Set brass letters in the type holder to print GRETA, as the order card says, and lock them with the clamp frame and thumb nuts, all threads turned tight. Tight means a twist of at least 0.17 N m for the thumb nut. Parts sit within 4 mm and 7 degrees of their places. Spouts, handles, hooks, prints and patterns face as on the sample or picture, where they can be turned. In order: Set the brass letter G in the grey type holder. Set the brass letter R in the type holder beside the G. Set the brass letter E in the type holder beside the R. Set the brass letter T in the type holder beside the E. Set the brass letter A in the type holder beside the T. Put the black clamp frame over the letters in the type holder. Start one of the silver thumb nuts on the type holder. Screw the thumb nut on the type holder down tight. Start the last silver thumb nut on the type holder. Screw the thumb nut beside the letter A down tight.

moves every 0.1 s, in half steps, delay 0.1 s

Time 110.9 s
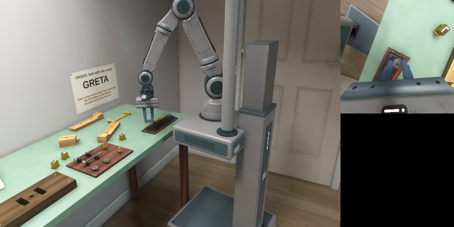C521 R467622544500600500400500491023e512488545

R506518504500480498500
R500510502
R500504502500498500500
hold
hold
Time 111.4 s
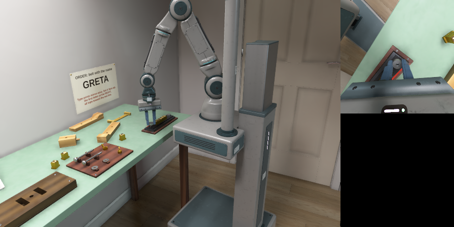C521 R468626545500600500402500479023e510489546

hold
R498504506
R497508512
R497512516
R497512512
R498514506
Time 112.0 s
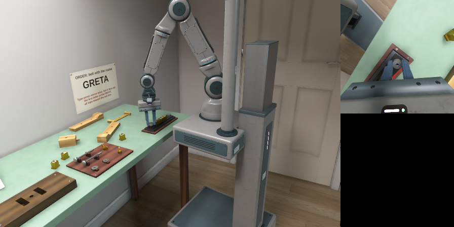C521 R468627547500600500402500479023e508490547

R500514502
R500512500
R500508500
hold
hold
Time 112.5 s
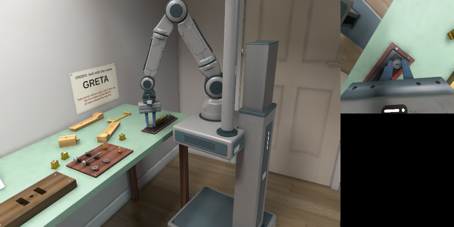C521 R467630548500600500402500479023e506492548

R500504500500546500500
R500504498500592500500
R500504498502618500500
R500504498502622500500
R500504498500622500500
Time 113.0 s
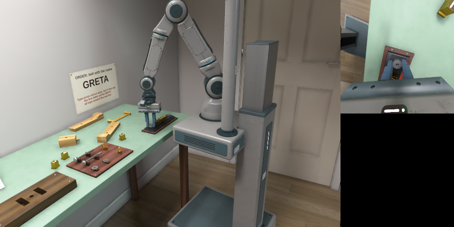C521 R467630548500600500404500528023e505492544

R500504498500622502500e495504460
R500504498500622502500
R500504498500624500500
R500504498500624500500
R500504498500622500500
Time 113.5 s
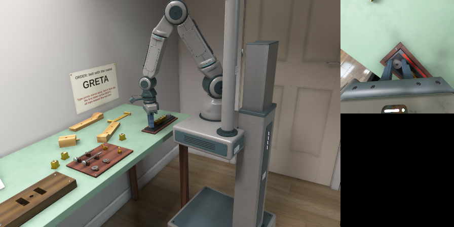C521 R467630548500600500476500597023e505492535

R500504498500622500500
R500504498500622500500e493512454
R500504500500622500500
R500504500500622500500
R500504500500624500500
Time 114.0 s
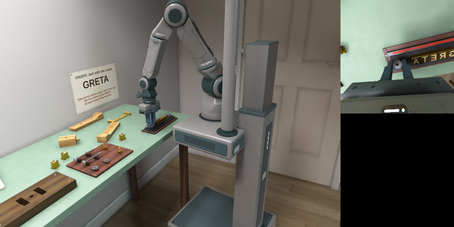C521 R467630548500600500572500570023e504494525

R500504500502624500500
R500504500502622500500
R500504500500622500500e492524444
R500504500500622500500
R500504500500622500500
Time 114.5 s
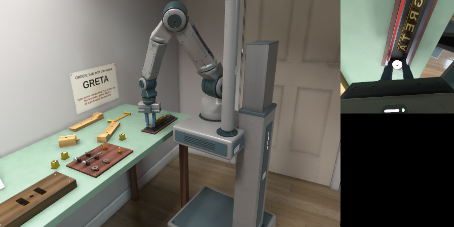C521 R467630548500600500596500473023e503498514

R500504500500624500500
R500504500500624500500
R500504500500622500500e492538442
R500504500500622500500
R500504500502622500500
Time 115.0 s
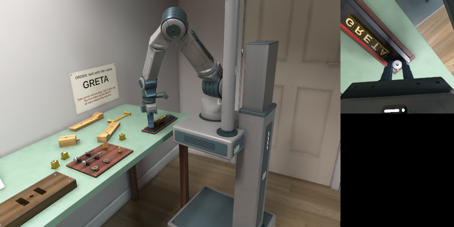C521 R467630548500600500524500403023e502505501

R500504500500616500500
R500504500500576500500
R500504500500534500500
hold
hold
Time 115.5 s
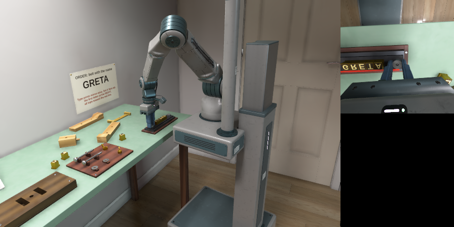C521 R467630548499600500451500413023e501511493

R500504498500500500512
hold
R500502500500492500500
R502500500500454500500
R500498500500410500500e502476528
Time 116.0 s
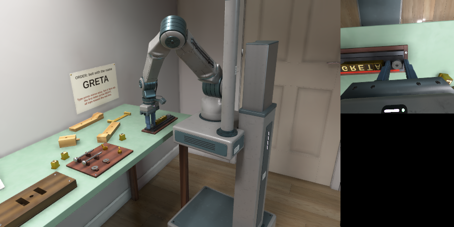C521 R467631548500600500452500412035e501511493

R500498500500384500500
R500500500500380500500
R500500502500380500500
R500500502500378500500
R500498500500378500500e506474548
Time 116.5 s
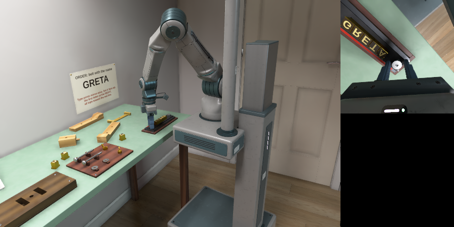C521 R467630548500600500540500408035e501504503

R500498500500380500500
R500500500500380500500
R500500500500380500500
R500500500500378498500
R500498500500378498500e505486542
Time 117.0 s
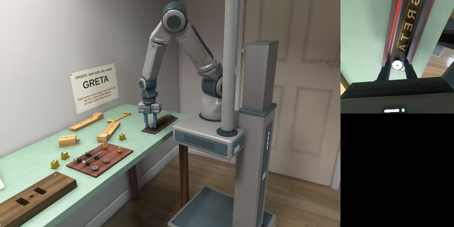C521 R467630548499600500599501489035e503497516

R500500500500380500500
R500500500498380500500
R502500500498380500500
R500498502500380500500
R502498500500380500500e502494532
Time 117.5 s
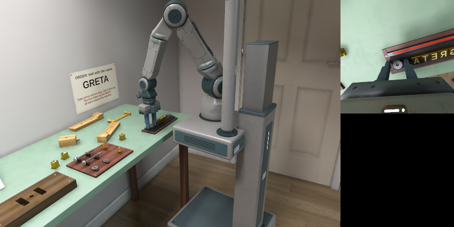C521 R467630548500600500559500580035e504494527

R500498500500380500500
R500500500500380498500
R500500502500380500500
R500500500500380500500
R500500500500380500500
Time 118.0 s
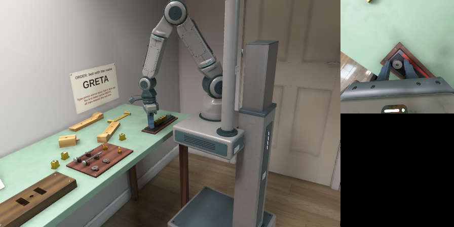C521 R467630548500600500460500592035e505492536

R500500500500378500500
R500500500500380500500
R500498500500380500500e504500528
R500498500500380500500
R500500500500380500500
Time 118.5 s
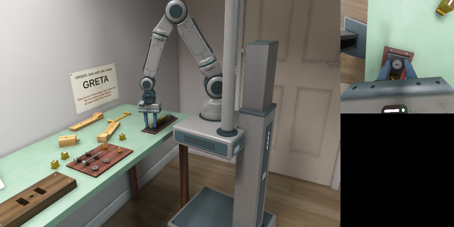C521 R467630548500600500401500511035e505492545

R502500502500380498500
R502500500500380498500
R500500500500380500500
R500500500498380500500e502504532
R500500500498388500500
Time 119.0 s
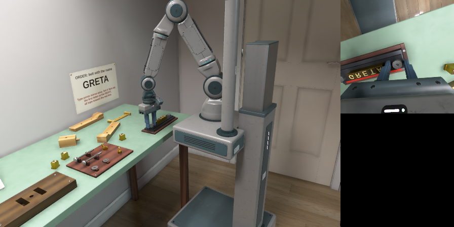C521 R467630547500600500440500420035e506492553

R500498500500426500500
R500500500500468500500
R500500500
R500500500500502500465
R500500500500502500500
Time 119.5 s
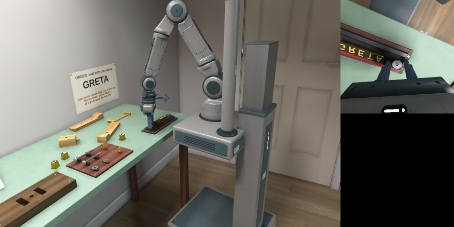C521 R467630548500600500491500400035e506493558

hold
hold
hold
hold
R500500500500546500500
R500500500500594500500
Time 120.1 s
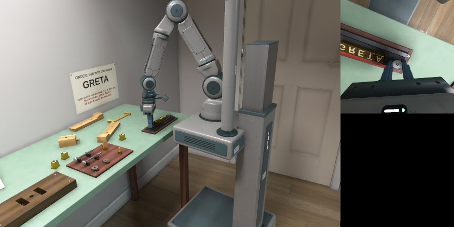C521 R467630548500600500490500400023e506493557

R500500500500620500500
R500500500500620500500
R500500500500620500500
R500500500500620500500e497498460
R500500500500620500500
